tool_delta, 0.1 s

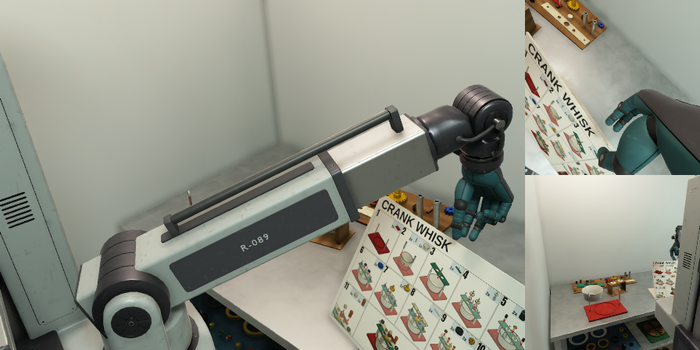R 290 556 762, -35 88 -33, 65 48 59, 34, tips 15 23 121, 24 72 123, 6 71 123, -9 32 78, -18 32 70. Base. Camera 1701, -5 47 88, 99 11 0

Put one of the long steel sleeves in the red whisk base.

R500500486t500501500i500500500m500500500r500500500l500500500 B500500500
